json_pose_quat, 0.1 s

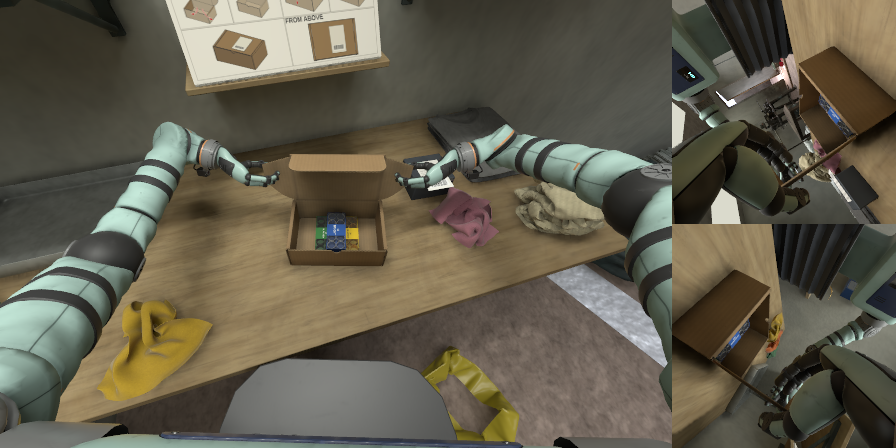R 571 -147 984, 49 79 -37, -85 52 0, 31, tips 13 17 104, 18 61 105, 4 61 105. L 568 167 985, 50 -78 -38, 84 54 0, 31, tips 12 -17 105, 17 -61 105, 3 -60 105. Base. Head 1 51. Camera 100 2 1434, 58 1 -82, 2 -100 0
{"right": {"position": [0.571, -0.147, 0.984], "rotation": [0.489, -0.404, 0.723, 0.273], "gripper": 0.031, "thumb": [0.013, 0.017, 0.104], "index": [0.018, 0.061, 0.105], "middle": [0.004, 0.061, 0.105]}, "left": {"position": [0.568, 0.167, 0.985], "rotation": [0.489, 0.398, 0.728, -0.269], "gripper": 0.031, "thumb": [0.012, -0.017, 0.105], "index": [0.017, -0.061, 0.105], "middle": [0.003, -0.060, 0.105]}, "base": [0.000, 0.000, 0.000], "head": [0.023, 0.892]}

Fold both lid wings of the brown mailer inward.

{"right": {"position": [0.571, -0.147, 0.985], "gripper": 0.032, "thumb": [0.013, 0.016, 0.104], "middle": [0.004, 0.061, 0.104]}, "left": {"rotation": [0.489, 0.397, 0.729, -0.268], "middle": [0.003, -0.061, 0.105]}}
